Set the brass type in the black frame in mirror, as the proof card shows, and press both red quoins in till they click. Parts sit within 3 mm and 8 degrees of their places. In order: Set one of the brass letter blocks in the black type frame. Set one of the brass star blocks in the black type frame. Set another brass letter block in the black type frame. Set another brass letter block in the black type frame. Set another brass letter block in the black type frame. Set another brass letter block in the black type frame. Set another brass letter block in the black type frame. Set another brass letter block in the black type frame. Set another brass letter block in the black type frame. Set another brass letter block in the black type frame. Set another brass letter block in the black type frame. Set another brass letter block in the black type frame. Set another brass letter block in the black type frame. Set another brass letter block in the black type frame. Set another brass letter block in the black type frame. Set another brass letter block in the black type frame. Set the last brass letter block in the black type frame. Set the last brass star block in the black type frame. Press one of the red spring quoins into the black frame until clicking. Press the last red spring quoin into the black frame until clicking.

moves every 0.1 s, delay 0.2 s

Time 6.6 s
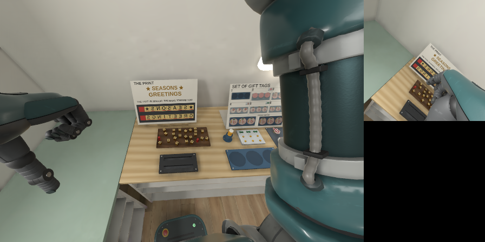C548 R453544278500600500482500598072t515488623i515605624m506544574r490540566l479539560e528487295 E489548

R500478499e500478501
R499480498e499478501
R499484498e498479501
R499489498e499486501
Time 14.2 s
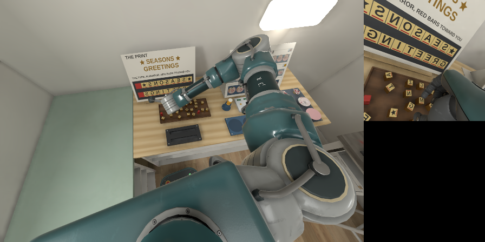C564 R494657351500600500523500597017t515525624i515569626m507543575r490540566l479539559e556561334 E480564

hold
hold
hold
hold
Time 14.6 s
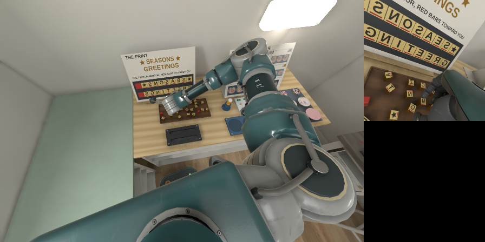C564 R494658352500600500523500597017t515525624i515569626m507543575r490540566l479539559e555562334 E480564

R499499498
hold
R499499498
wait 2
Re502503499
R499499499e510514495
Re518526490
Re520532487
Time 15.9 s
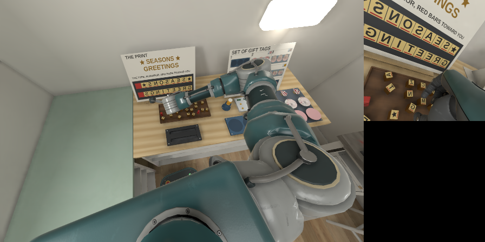C564 R494658352500600500523500597017t515525624i515569626m507543575r490540566l479539559e563573330 E480564

Re510531480
R500500499e508531479
Re506530479
Re504529478
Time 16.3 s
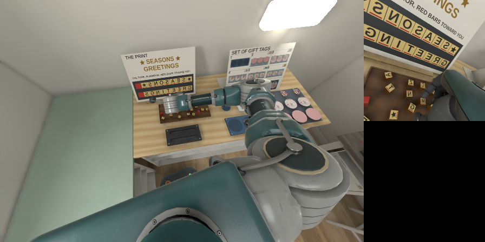C564 R494658352500600499523500597017t515525624i515569626m507543575r490540566l479539559e569589320 E480564

R499500499e501529476
R499500499501501500500e500529475
R500500499e498529474
Re496528473
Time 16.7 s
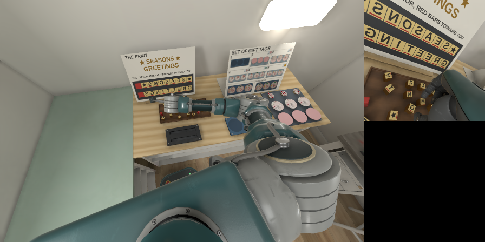C564 R494658352500600499523501597017t515525624i515569626m507543575r490540566l479539559e569598313 E480564

Re494527472
R500500499e494519479
Re497509489
hold
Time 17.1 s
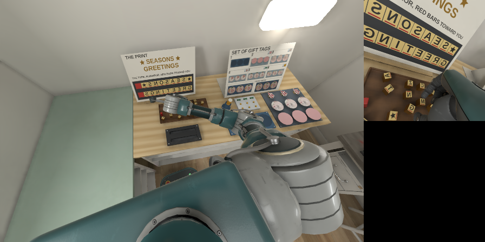C564 R494658352500600500524500597017t515525624i515569626m507543575r490540566l479539559e567612300 E480564

hold
hold
R500507500t500503500i499497500
R500515500t500506499i500494499m500500499
R499519500t500502500i500498500
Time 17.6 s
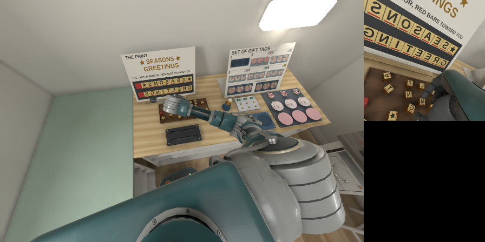C564 R494658352500600500524500597017t515525624i515569626m507543575r490540566l479539559e567612299 E480564

R499518499
R500516499m499500501
R500513499
R499511499
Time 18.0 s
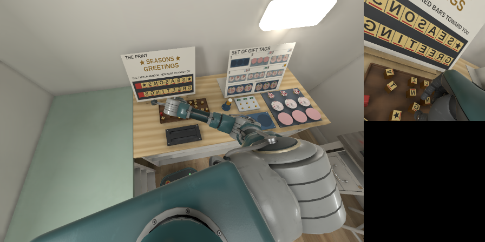C564 R494666352500600500523500597013t515528624i515566626m507543574r490540566l479539559e566614297 E480564

R499510498
R499506498
hold
hold
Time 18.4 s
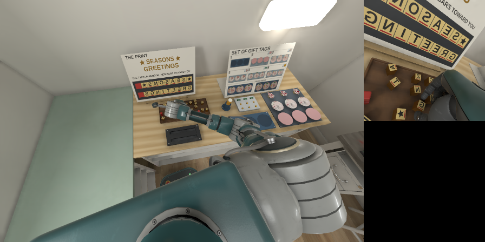C564 R494670352500600500524500597013t515527624i515566626m506543575r490540566l479539559e565615296 E480564

hold
R500499500500499500500t500505500i500494500
hold
R500500500500498500500t500505500i500493500
Rt500505500i500493500
R500500499500498500500t500499500i501493500
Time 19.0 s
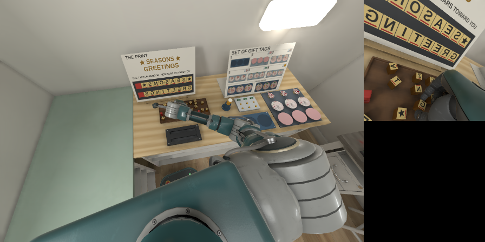C564 R494671353500600500523500597008t515530624i515562626m506543575r490540566l479539559e566615296 E480564

R500498499t501504499i501495498m500500499
R500493499t501509497i502492496m500500497r500500498l500500498
R500486498t502515496i502490496r500500497l501500497
R502481494500498500500t501513496m501500497e509494505
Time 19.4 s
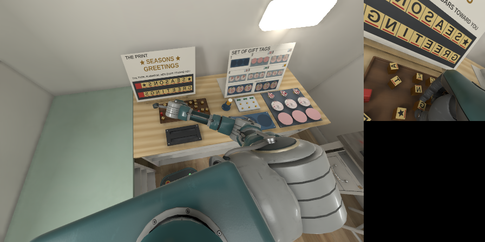C564 R495671353500600500520500598006t515530625i516558626m506543575r490540566l479539559e566614297 E480564

R507480488500497500500i501489496m501500497r500500497l501501497e516492502
R515483477500495500500m500500497r500500497e526491495
R521489466500492500500m500500497l500500498e535489487
R527495456500489499500m500500497r500500497l500500498e543486482
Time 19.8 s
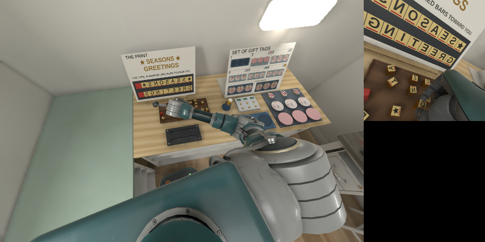C564 R497663350500600500517500598004t515533624i516559626m507544570r490540562l479540556e573611297 E480564

R530498451500488499500e547481479
R532500449500488500500m500500497r500501497l500501498e548475478
R531500450500488500500e546471479
R528502454500489500500m500500497l500501498e539470482
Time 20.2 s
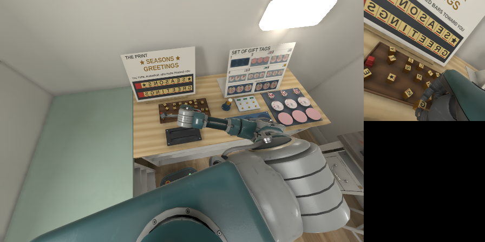C564 R508661332500600500502500600004t515533624i516559625m507544567r491540559l479540553e591604289 E480564

R524503461500491500500r499501499
R517506472500493500500
R510509482500496500500m500501499r499501499l500501499
R504511491
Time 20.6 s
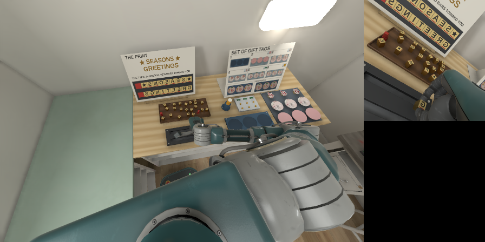C564 R519662315500600500488500599004t515533624i516559625m507544564r490541557l478541551e604594282 E480564

R501511497
R500507499
hold
hold
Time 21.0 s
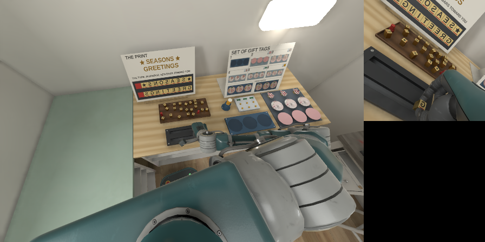C564 R521666311500600500485500599004t515533624i516559625m507545563r490542556l478542551e604594281 E480564

hold
R499500499500498499500
R500501499
R502504499500498499500
R503506500
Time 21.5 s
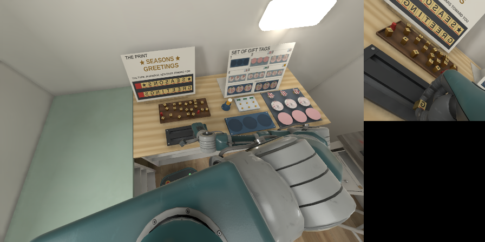C564 R522667311501600500483500599004t515533624i516559625m507545563r490542556l478542551e605594281 E480564

R502506500
R501506500
R501504499
R502502499
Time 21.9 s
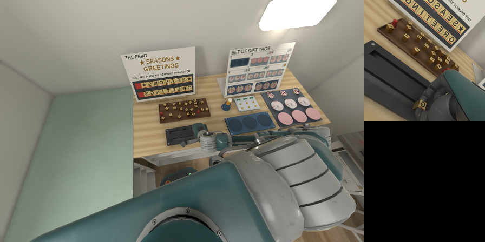C564 R523669312501600500482500598004t515533624i516559625m507545563r490542556l478542551e605594280 E480564

hold
hold
hold
hold
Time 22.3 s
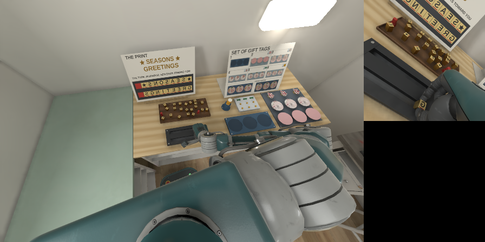C564 R523670312501600500482500598004t515533624i516558625m507545563r490542556l478542551e605593280 E480564

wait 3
R500501499t501506498i501494498
Rt500499500i500499500
R500499498i500501500
R500496498t500499500i500502500
R499488502500497500500t500499500i500502500
R499480509500492501500t500498500i499503500
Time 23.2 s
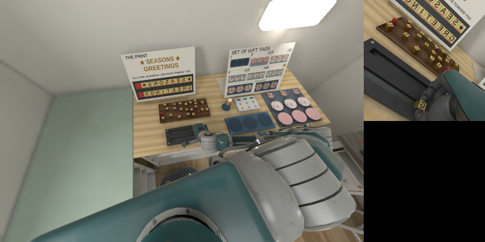C564 R524670312501600500483500598007t515531624i516560626m507545563r490542556l478542551e605593280 E480564

R499481520499483503500i499504500m500500502r500500502l500499501
R498488528498475505500t500499500m500500504r501498503
R498495536497469506500m500499504r500499506l501498505
R498498539496466506500m500497505r500499504l501499504
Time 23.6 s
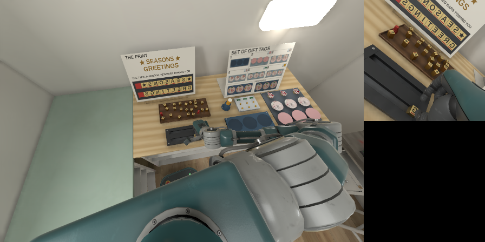C564 R523663317499600499466501594011t515529624i515563626m507545564r490542557l478541551e609582285 E480564

R498497535497472506500m500499505l501499506
R498497527498480505500m499500503r500500502
R498499519498484503500m499500502r500500502l500499504
R498499517498485502500m500500502r500500502l500500502e492488520
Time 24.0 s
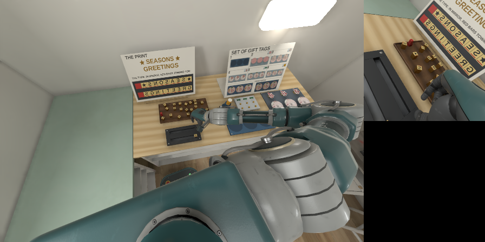C564 R522663331493599492431501573010t515529624i515565626m507543570r490540562l479540557e609573293 E480564

R498499517498485502500m500500502r500500502e491487521
R499500518498486502500m500500502r500500502
R499501518498486502500m500501502
R498501517498485502500
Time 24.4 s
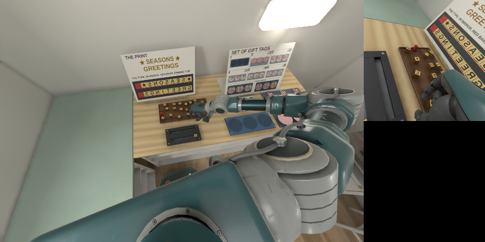C564 R522662338493599487419501558010t515529624i515565626m506543572r490540564l478539559e607570299 E480564

R497500516498485502500e489514507
R496504513498487502500
R497508510498490501500
R498507505499494501500
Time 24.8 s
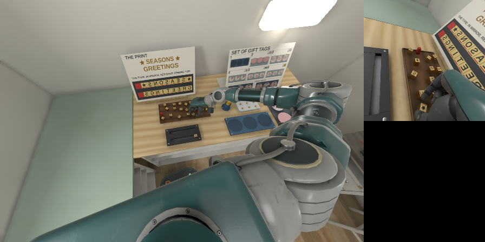C564 R522663346493598482408500539011t515529624i515565626m507543574r490540566l478539560e601573305 E480564

R499502501
hold
hold
hold
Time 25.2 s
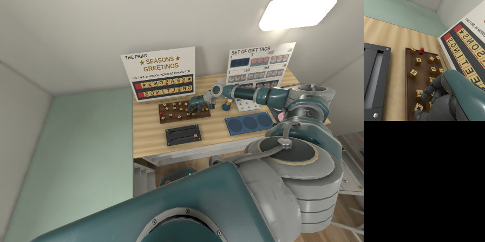C564 R522666348493598480405500532011t515529624i515565626m507543574r490540566l478539560e599576305 E480564

hold
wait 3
Re501508495
Re502513491
R500499498e501516489
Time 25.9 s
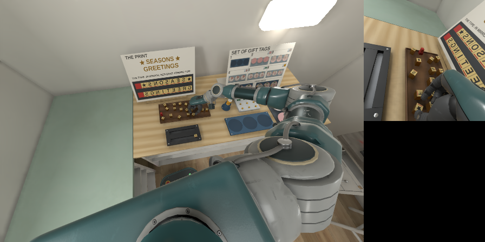C564 R522665348493598480405500532011t515529624i515565626m507543574r490540566l478539560e599577305 E480564

Re500515489
Re499516489
Re499517489
Re499517489
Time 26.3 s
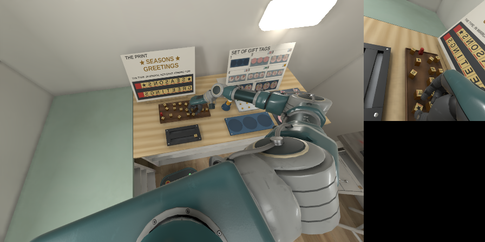C564 R521666348493598480405500532011t515529624i515565626m507543574r490540566l478539560e599583300 E480564

hold
Re499506496
hold
hold
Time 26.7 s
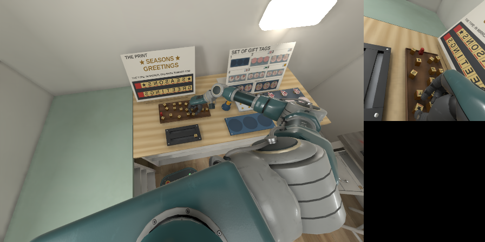C564 R521665348493598480405500532011t515529624i515565626m507543574r490540566l478539560e599587298 E480564

hold
R501504499500501499500
R502508500499503498500
R501511499
R499511499
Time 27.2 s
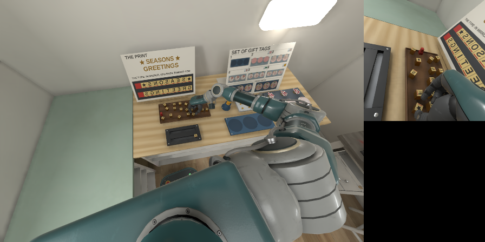C564 R522666348494598480405501533011t515529624i515565626m507543574r490540566l478539560e599588297 E480564

R499508498
hold
hold
hold
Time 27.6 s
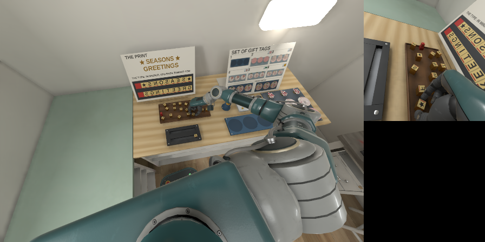C564 R522670348494598479406502534011t515529624i515565626m507543574r490540566l478539560e597590297 E480564

R499499499500499500500t501505500i501494500
R498499500
R498499500500498500500t500504500i501494500
Rt500499500
R498500499500498500500t500504499i501494498
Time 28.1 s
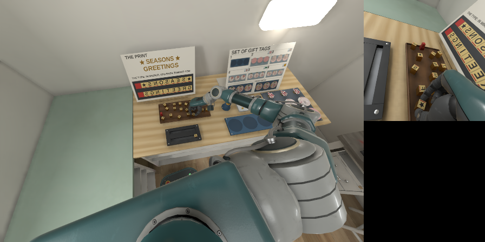C564 R522670349495598479406502533006t515532624i516561626m507543574r490540566l478539560e597590298 E480564

R498499499t500509497i501491496m500500497r500500497l500500498
R499493499t501513496i501489496l501500497
R499485498501499500500i501490497m500500497r500500497
R499480497501496500500m500500497r500500497l501501497
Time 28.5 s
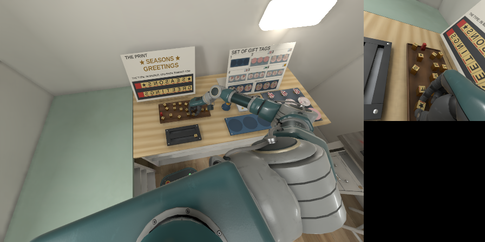C564 R521670349495598479405502531004t515532624i516559625m507544573r490540564l478539559e597590298 E480564

R499480495500491500500m500500497
R499484492500482500500t501510497i502489496m500500497r500500497l500500498
R497489487500473500500m500500497r500501497l500500498
R496494484499466500500
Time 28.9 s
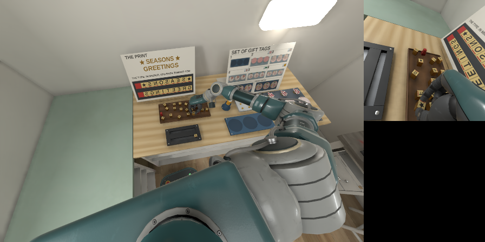C564 R521663348497598479402502522004t515533624i516559626m507544569r490540561l479540555e598587299 E480564

R497497482499462499500m500500497r500501498l500501498
R497499481499460499500
R497500480500460500500t502511497m500500497r500501498l500501498
R497500480500459500500
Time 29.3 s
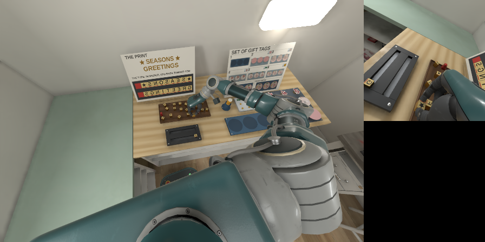C564 R521660341508597479404502473004t515533624i516559625m507544566r490541558l478541553e590590305 E480564

R497500479500459500500e478502516
R497500480499459499500m500501499r499501499
R497500479499460499500
R497499479500460499500
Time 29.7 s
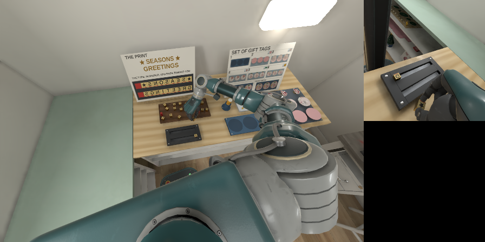C564 R521661334517597486434501425004t515533624i516559625m507544563r490542556l478541551e582592311 E480564

R498499479500460500500
R498501481500464500500
R498503484500469499500
R498505488500478499500
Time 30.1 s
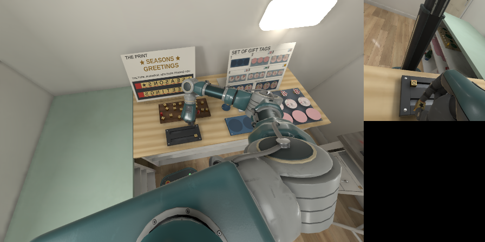C564 R520661327522597496479501402004t515533624i516559625m507545563r490543556l478542551e576593313 E480564

R499508492499486499500
R500511496499493500500
R500511498500498500500
R499507498
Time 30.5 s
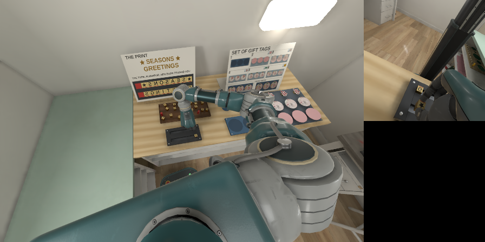C564 R520663323523597503515499401004t515533624i516559625m507545563r490543556l478542551e571595315 E480564

R499502498
hold
hold
R500500500499500500500
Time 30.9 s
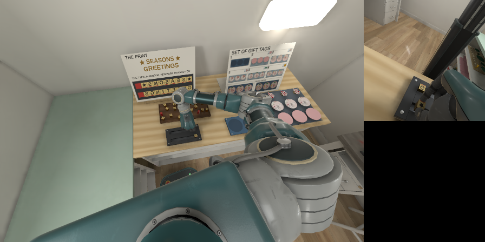C564 R520666322523597503515500401004t515533624i516559625m507545563r490543556l478542551e571596315 E480564

R500501500498499500500
R501503500498499500500
R502505500
R503506500
R502507499
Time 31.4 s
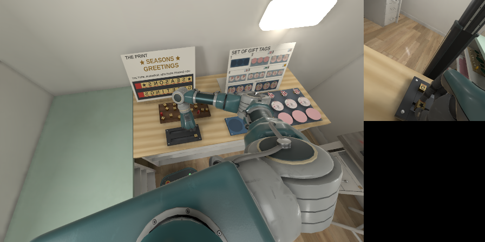C564 R521667323523597501516497401004t515533624i516559625m507545563r490543556l478542551e570596314 E480564

R501505499
R501502499
hold
hold
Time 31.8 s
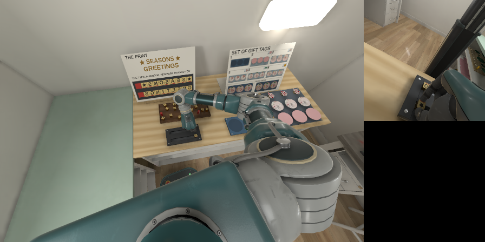C564 R521670323523597501516497401004t515533624i516559625m507545563r490543556l478542551e570597314 E480564

hold
R500500499501500500500t501505499i501495499
R500500499503500500500t499500500i500499500
R500498500t500499500i500501500
R500495502t500498500i500501500
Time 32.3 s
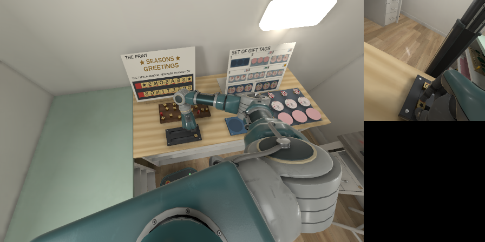C564 R522670323523597502516498401005t515533624i516560626m507545563r490543556l478542551e570597314 E480564

R503486509500503501500t501498500i500502500
R508480518500505503500t500497500i499502500
R518481536500510507500t500494500i499507499m500499504r500500503l500499501
R526488551499514509500r500499504l501498505
